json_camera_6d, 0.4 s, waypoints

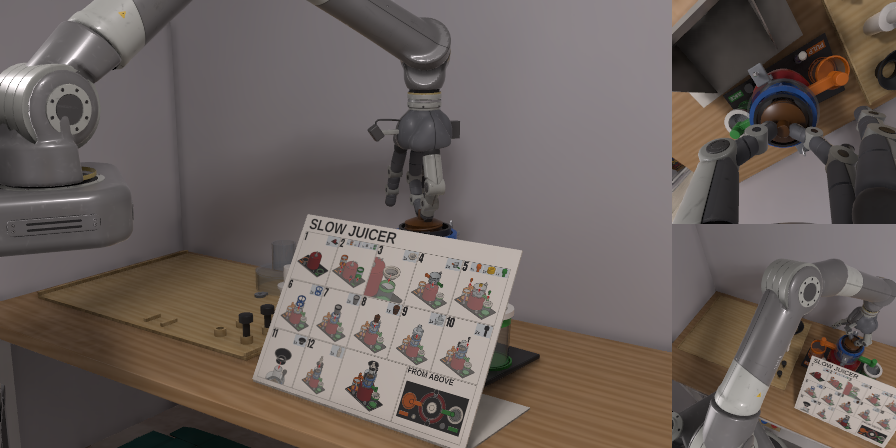R 156 -31 1575, 1 97 22, -24 -22 95, 13, tips 0 -20 175, 30 100 175, 0 16 177, -30 95 177. Base. Camera 595, -2 -97 -22
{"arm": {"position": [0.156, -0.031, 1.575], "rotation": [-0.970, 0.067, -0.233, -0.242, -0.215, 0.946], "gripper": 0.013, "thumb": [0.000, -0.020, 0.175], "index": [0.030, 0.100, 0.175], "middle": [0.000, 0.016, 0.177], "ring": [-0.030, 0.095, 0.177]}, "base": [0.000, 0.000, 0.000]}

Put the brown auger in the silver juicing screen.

{"arm": {"position": [0.156, -0.023, 1.577], "rotation": [-0.970, 0.068, -0.233, -0.242, -0.216, 0.946], "gripper": 0.000, "thumb": [0.000, 0.001, 0.166], "index": [0.030, 0.099, 0.175], "middle": [0.000, -0.015, 0.161], "ring": [-0.030, 0.094, 0.177]}, "base": [0.000, 0.000, 0.000]}
